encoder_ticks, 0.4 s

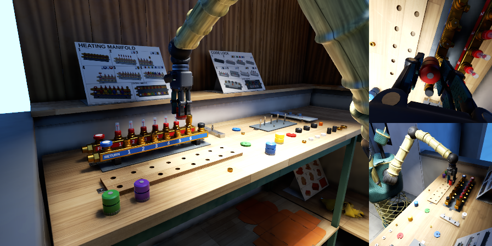R joints 143 -11 -56 101 38 -69 -102, 618 -555 1059, -1 0 -100, 62 -79 -1, 37. Torso joints 494. Base. Camera 555 281 1218, 6 -97 -25, -100 -6 0
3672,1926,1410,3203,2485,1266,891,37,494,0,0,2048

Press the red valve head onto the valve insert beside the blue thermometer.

3617,1903,1452,3111,2523,1235,979,27,493,0,0,2048
